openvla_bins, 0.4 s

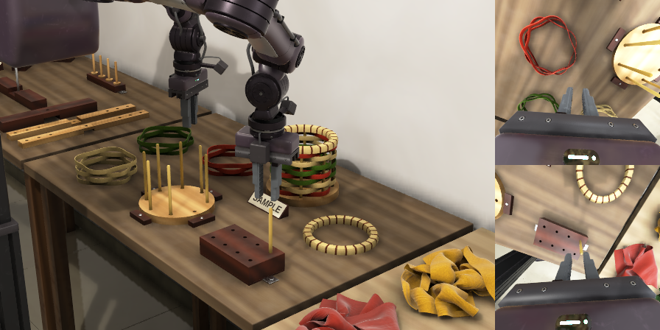R 37 52 1562, 1 92 39, 91 15 -38, 22. L -141 -108 2013, 0 92 39, -45 35 -82, 18. Base. Camera 821, -1 -92 -39

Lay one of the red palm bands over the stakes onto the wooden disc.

134 187 149 127 130 129 51 155 149 130 128 180 149 42 128 128 128
